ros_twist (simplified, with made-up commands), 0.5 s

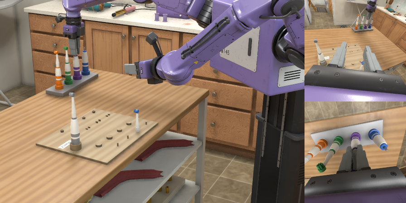R 440 -732 145, 0 -1 -100, -79 -61 0, 13. L 478 -35 282, 15 -96 -25, -99 -15 -1, 42. Base. Camera 1078 1251 742, -42 -83 -37, -89 45 0

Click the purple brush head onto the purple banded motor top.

right_twist: {linear: {x: 0.000, y: 0.000, z: 0.027}, angular: {x: 0.00, y: 0.00, z: 0.00}}
right_gripper: {position: 0.007}
left_twist: {linear: {x: 0.000, y: 0.000, z: 0.000}, angular: {x: 0.00, y: 0.00, z: 0.00}}
left_gripper: {position: 0.042}
cmd_vel: {linear: {x: 0.000, y: 0.000}, angular: {z: 0.000}}
